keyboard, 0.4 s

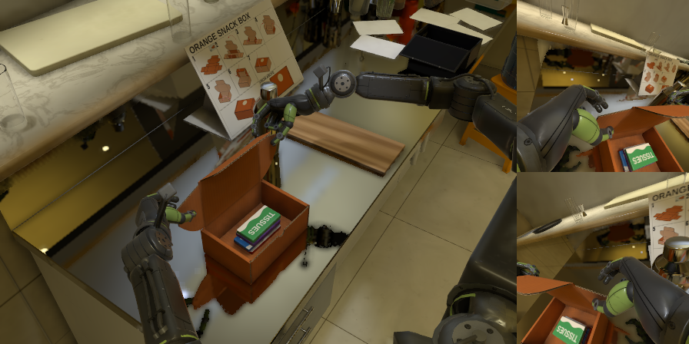R 11 725 926, -49 57 -66, -80 0 60, 36, tips 15 21 124, 24 73 125, 7 72 125, -10 40 66, -21 39 59. L -166 726 688, 50 57 65, 80 -2 -60, 36, tips 15 -21 124, 24 -72 125, 6 -73 125, -10 -40 66, -22 -39 60. Base. Camera 911, -1 67 74, 100 1 0

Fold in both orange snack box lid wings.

R> d7 f7 s12 i1 e4 j1 x1 L> d11 f8 w9 i1 e2 j1
